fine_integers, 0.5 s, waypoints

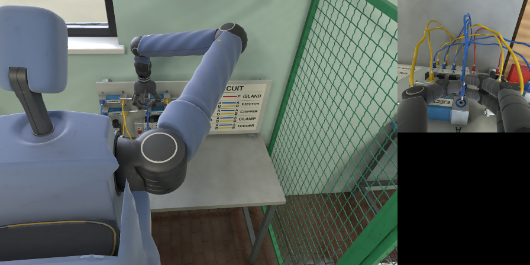R 830 -165 318, 10 0 -99, -5 100 -1, 3, tips 0 -15 159, 15 9 161, -15 13 161. Base. Camera -428 -253 1289, 73 -11 -68, -11 -99 5
83013,-16464,31849,-717,30401,-44,340,0,-1500,15908,1517,899,16111,-1517,1280,16085,0,0,0

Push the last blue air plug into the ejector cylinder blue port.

84612,-16544,31966,-704,30432,-64,0,0,148,14909,1517,-500,15261,-1517,-183,15331,1,0,0
